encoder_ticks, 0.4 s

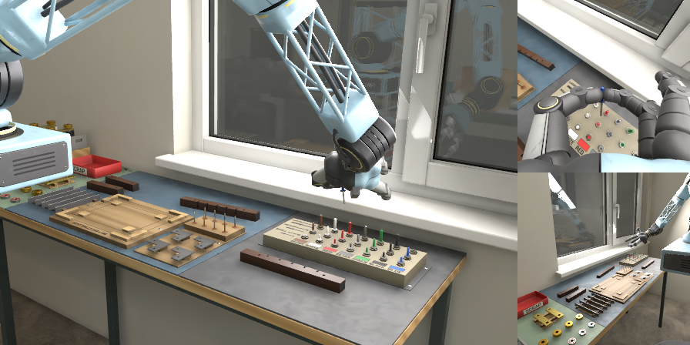R joints 80 58 32 96 47 44 -45, 634 -466 154, 72 44 -54, 56 -83 6, 0, tips 0 -14 158, 30 95 176, 0 8 160, -30 95 176. Torso joints 513. Camera -450 -945 509, 80 53 -27, 55 -83 2
2958,2703,2411,3144,2585,2554,1536,0,0,-14,158,30,95,176,0,8,160,-30,95,176,513

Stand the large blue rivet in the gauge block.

3040,2824,2477,3057,2730,2494,1495,0,0,-9,155,30,95,176,0,0,156,-30,96,175,513
